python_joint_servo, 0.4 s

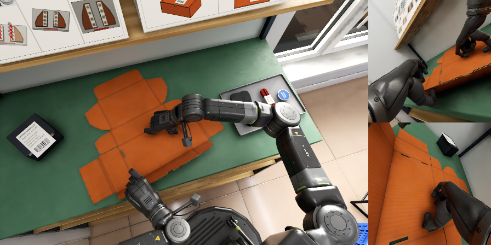R joints 85 33 -69 90 77 -65 0, 578 -64 849, 2 0 -100, 59 81 1, 30, tips 15 16 107, 16 78 108, 6 43 74, -10 40 66, -22 39 60. L joints 114 30 -114 140 21 -105 117, 470 100 909, 57 6 -82, -81 -8 -58, 29, tips 16 -17 107, 16 -78 108, 6 -44 74, -10 -40 66, -21 -39 59. Torso joints 177. Base. Camera 308 65 1652, 29 -26 -92, -61 -79 3
right.servo_j([1.488, 0.571, -1.211, 1.578, 1.336, -1.136, 0.003])
right.gripper.move(0.030)
right.move_thumb(0.015, 0.016, 0.107)
right.move_index(0.016, 0.078, 0.108)
right.move_middle(0.006, 0.043, 0.074)
right.move_ring(-0.010, 0.040, 0.066)
right.move_little(-0.022, 0.039, 0.060)
left.servo_j([1.996, 0.523, -1.986, 2.450, 0.374, -1.833, 2.048])
left.gripper.move(0.029)
left.move_thumb(0.016, -0.017, 0.107)
left.move_index(0.016, -0.078, 0.108)
left.move_middle(0.006, -0.044, 0.074)
left.move_ring(-0.010, -0.040, 0.066)
left.move_little(-0.021, -0.039, 0.059)
torso.move(0.177)
base.move(0.000, 0.000, 0.000)

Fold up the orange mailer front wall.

right.servo_j([1.459, 0.574, -1.221, 1.572, 1.331, -1.111, -0.014])
right.gripper.move(0.031)
right.move_thumb(0.015, 0.015, 0.109)
right.move_index(0.016, 0.077, 0.108)
right.move_middle(0.006, 0.043, 0.075)
right.move_ring(-0.010, 0.041, 0.065)
right.move_little(-0.021, 0.039, 0.060)
left.servo_j([2.024, 0.516, -2.016, 2.360, 0.300, -1.774, 2.028])
left.gripper.move(0.028)
left.move_thumb(0.017, -0.017, 0.106)
left.move_ring(-0.010, -0.040, 0.065)
torso.move(0.176)
